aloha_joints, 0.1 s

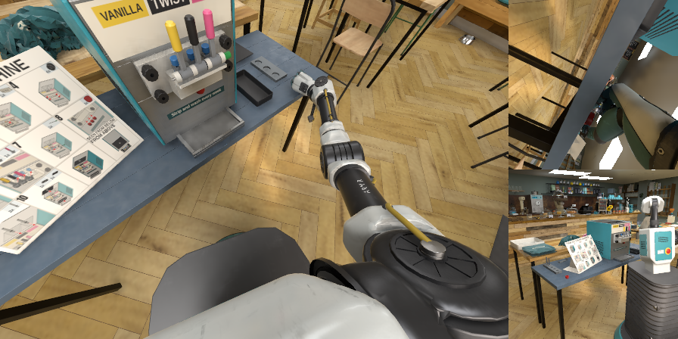R joints 56 30 45 77 -26 -139, 769 -523 736, 78 -57 -26, 60 80 1, 24, tips 15 20 124, 15 74 126, 6 44 74, -10 40 66, -22 39 60. Torso joints 178. Base. Head -20 52. Camera 161 -30 1245, 40 -21 -89, -33 -94 7
[0.973, 0.518, 0.788, 1.351, -0.453, -2.425, 0.25, 0.015, 0.020, 0.124, 0.015, 0.074, 0.126, 0.006, 0.044, 0.074, -0.010, 0.040, 0.066, -0.022, 0.039, 0.060, 0.178, 0.000, 0.000, 0.000, -0.349, 0.902]

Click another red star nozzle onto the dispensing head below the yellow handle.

[1.072, 0.523, 0.617, 1.492, -0.479, -2.622, 0.25, 0.015, 0.020, 0.124, 0.015, 0.074, 0.126, 0.006, 0.044, 0.074, -0.010, 0.040, 0.066, -0.021, 0.039, 0.060, 0.178, 0.000, 0.000, 0.000, -0.350, 0.902]
